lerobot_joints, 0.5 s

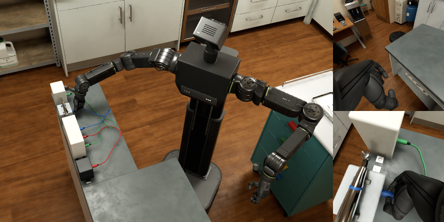R joints -31 51 34 77 59 -65 123, 298 -653 33, 71 16 -68, -57 -42 -70, 1, tips 11 29 90, 15 48 92, 6 38 53, -9 36 46, -18 35 43. L joints 79 93 -92 113 -100 50 -110, 438 400 203, -1 -52 -85, -77 -54 34, 18, tips 13 -18 90, 14 -61 92, 5 -36 62, -9 -34 55, -18 -33 50. Torso joints 851. Base. Camera 1400 335 1670, -62 -24 -74, -43 90 7
{"right_j1.pos": -31.2, "right_j2.pos": 50.8, "right_j3.pos": 34.4, "right_j4.pos": 76.9, "right_j5.pos": 59.4, "right_j6.pos": -65.2, "right_j7.pos": 122.5, "right_grip.pos": 1, "right_thumb_x.pos": 10.6, "right_thumb_y.pos": 29.1, "right_thumb_z.pos": 89.5, "right_index_x.pos": 15.3, "right_index_y.pos": 48.0, "right_index_z.pos": 91.8, "right_middle_x.pos": 5.7, "right_middle_y.pos": 37.6, "right_middle_z.pos": 52.6, "right_ring_x.pos": -8.7, "right_ring_y.pos": 36.5, "right_ring_z.pos": 46.5, "right_little_x.pos": -18.2, "right_little_y.pos": 35.4, "right_little_z.pos": 42.7, "left_j1.pos": 78.6, "left_j2.pos": 92.8, "left_j3.pos": -92.0, "left_j4.pos": 112.7, "left_j5.pos": -100.1, "left_j6.pos": 50.3, "left_j7.pos": -110.1, "left_grip.pos": 23, "left_thumb_x.pos": 13.4, "left_thumb_y.pos": -17.9, "left_thumb_z.pos": 90.0, "left_index_x.pos": 13.8, "left_index_y.pos": -61.1, "left_index_z.pos": 91.6, "left_middle_x.pos": 5.3, "left_middle_y.pos": -36.3, "left_middle_z.pos": 62.5, "left_ring_x.pos": -8.7, "left_ring_y.pos": -34.2, "left_ring_z.pos": 55.0, "left_little_x.pos": -17.8, "left_little_y.pos": -32.8, "left_little_z.pos": 50.0, "t1.pos": 851.2, "forward.pos": 0.0, "left.pos": 0.0, "turn_left.pos": 0.0}

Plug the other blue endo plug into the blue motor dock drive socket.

{"right_j1.pos": -32.1, "right_j2.pos": 50.4, "right_j3.pos": 35.3, "right_j4.pos": 77.8, "right_j5.pos": 59.4, "right_j6.pos": -65.2, "right_j7.pos": 122.4, "right_grip.pos": 7, "right_thumb_x.pos": 10.4, "right_thumb_y.pos": 25.2, "right_thumb_z.pos": 88.9, "right_index_x.pos": 14.9, "right_index_y.pos": 50.9, "right_index_z.pos": 91.9, "right_middle_x.pos": 5.7, "right_middle_y.pos": 37.6, "right_middle_z.pos": 52.7, "right_ring_x.pos": -9.0, "right_ring_y.pos": 35.7, "right_ring_z.pos": 47.0, "right_little_x.pos": -17.9, "right_little_y.pos": 34.6, "right_little_z.pos": 42.7, "left_j1.pos": 78.6, "left_j2.pos": 92.8, "left_j3.pos": -92.1, "left_j4.pos": 112.7, "left_j5.pos": -100.1, "left_j6.pos": 50.3, "left_j7.pos": -110.1, "left_grip.pos": 22, "left_thumb_x.pos": 13.8, "left_thumb_y.pos": -18.2, "left_thumb_z.pos": 90.0, "left_index_x.pos": 13.7, "left_index_y.pos": -61.3, "left_index_z.pos": 91.5, "left_middle_x.pos": 5.3, "left_middle_y.pos": -36.8, "left_middle_z.pos": 62.0, "left_ring_x.pos": -8.8, "left_ring_y.pos": -34.3, "left_ring_z.pos": 55.0, "left_little_x.pos": -17.6, "left_little_y.pos": -32.8, "left_little_z.pos": 49.9, "t1.pos": 851.2, "forward.pos": 0.0, "left.pos": 0.0, "turn_left.pos": 0.0}
